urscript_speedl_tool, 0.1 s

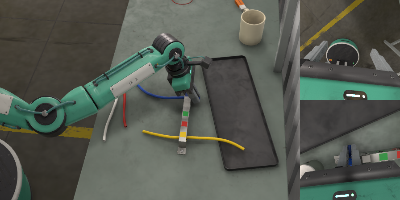R 91 1079 937, 39 92 -6, -14 0 -99, 9. L -386 919 1374, 0 100 0, 60 0 -80, 110. Camera 1107, -3 76 65, 100 4 0

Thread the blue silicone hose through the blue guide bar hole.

speedl(in_tool([0.000, 0.000, 0.000, 0.00, 0.00, 0.00]), a=5) # right
rq_move(255) # right
speedl(in_tool([0.000, 0.000, 0.000, 0.00, 0.00, 0.00]), a=5) # left
rq_move(0) # left
